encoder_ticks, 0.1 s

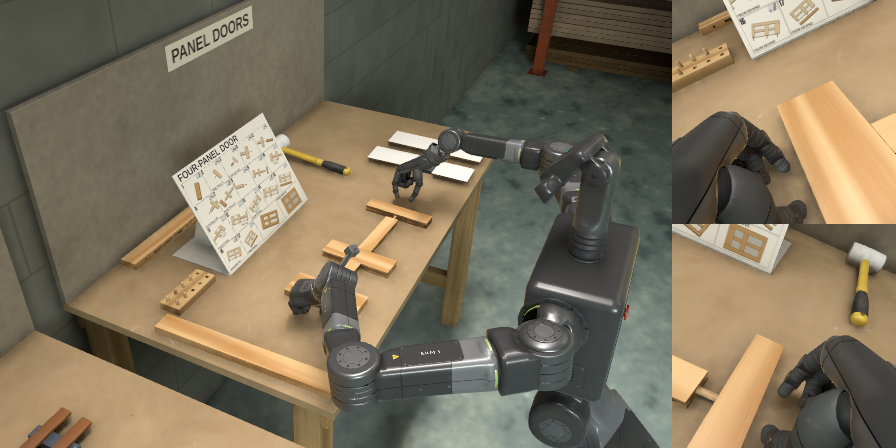R joints 84 71 -83 71 105 -50 1, 559 -480 49, 1 31 -95, 100 -3 0, 17, tips 15 24 124, 15 69 125, 6 43 74, -10 40 67, -22 39 60. L joints 86 34 -91 94 55 -54 75, 576 56 17, -2 -31 -95, -100 4 0, 17, tips 15 -24 124, 15 -69 125, 6 -43 75, -10 -40 66, -21 -39 60. Torso joints 270. Base. Camera -14 1115 1100, 37 -74 -57, -89 -46 1
2999,2860,1105,2858,3242,1483,2057,17,15,24,124,15,69,125,6,43,74,-10,40,67,-22,39,60,3021,2432,1009,3116,2672,1438,2901,17,15,-24,124,15,-69,125,6,-43,75,-10,-40,66,-21,-39,60,270,0,0,2048

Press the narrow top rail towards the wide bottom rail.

2982,2860,1104,2860,3245,1500,2054,17,15,24,124,16,69,125,6,43,75,-10,40,66,-21,39,60,3020,2428,1009,3115,2671,1436,2904,17,15,-24,124,14,-69,125,6,-43,75,-10,-40,67,-21,-39,59,270,0,0,2048
